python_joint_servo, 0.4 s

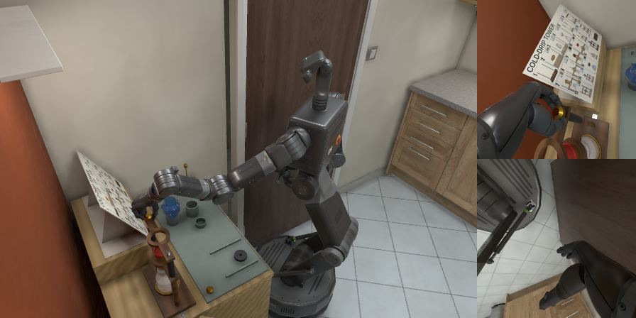R joints -15 8 -30 100 -16 -115 21, 91 -196 717, -81 -41 -42, 54 -26 -80, 96, tips 15 -12 123, 21 106 124, 4 106 125, -13 107 122, -28 104 102. L joints 50 41 54 76 5 -109 -47, 345 706 1111, -1 1 -100, -96 -29 1, 22, tips 18 -28 124, 24 -64 124, 6 -65 125, -10 -40 59, -21 -40 54. Torso joints 383. Base. Camera -422 1314 2055, 42 -68 -59, -85 -53 0
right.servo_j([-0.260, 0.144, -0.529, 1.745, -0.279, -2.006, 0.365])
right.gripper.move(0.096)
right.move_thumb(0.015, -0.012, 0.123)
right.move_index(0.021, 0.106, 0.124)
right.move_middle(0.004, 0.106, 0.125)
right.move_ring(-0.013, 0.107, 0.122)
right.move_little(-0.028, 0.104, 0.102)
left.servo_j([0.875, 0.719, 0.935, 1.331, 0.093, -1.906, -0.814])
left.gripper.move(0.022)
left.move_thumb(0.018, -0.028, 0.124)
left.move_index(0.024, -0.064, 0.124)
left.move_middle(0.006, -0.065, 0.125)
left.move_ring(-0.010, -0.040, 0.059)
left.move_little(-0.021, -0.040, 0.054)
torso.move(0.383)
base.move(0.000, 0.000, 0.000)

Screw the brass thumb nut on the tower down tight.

right.servo_j([-0.260, 0.146, -0.527, 1.748, -0.277, -2.008, 0.363])
left.servo_j([0.956, 0.950, 0.750, 0.903, 0.470, -2.004, -1.250])
left.gripper.move(0.007)
left.move_thumb(0.016, -0.035, 0.122)
left.move_index(0.023, -0.062, 0.124)
left.move_middle(0.006, -0.061, 0.123)
left.move_ring(-0.010, -0.041, 0.057)
left.move_little(-0.021, -0.040, 0.052)
torso.move(0.382)
